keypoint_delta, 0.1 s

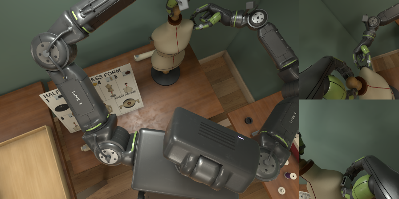R 167 698 494, -87 35 -35, -38 -1 93, 19, tips 15 28 125, 24 63 125, 7 63 125, -10 43 56, -22 42 51. L 78 570 456, -1 100 0, -74 -1 -67, 24, tips 16 -27 124, 23 -67 125, 6 -65 125, -10 -40 58, -21 -41 53. Base. Camera 1109, -1 97 26, 100 1 0

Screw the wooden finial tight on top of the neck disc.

R500500500494500514506500487t501514496i499495499m499492497r500500500l501499501 L499500501506499520496499479t500488497i499507498m500504498r500499499l500500500 B500500500
